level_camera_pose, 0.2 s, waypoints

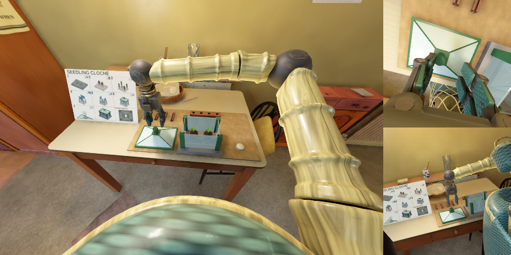R -170 422 453, 1 100 0, 100 -1 -9, 50. Camera 1320, 0 72 70, 100 0 0
R457605363501600500600499491050

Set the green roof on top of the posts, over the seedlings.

R453609364502600500600498491050
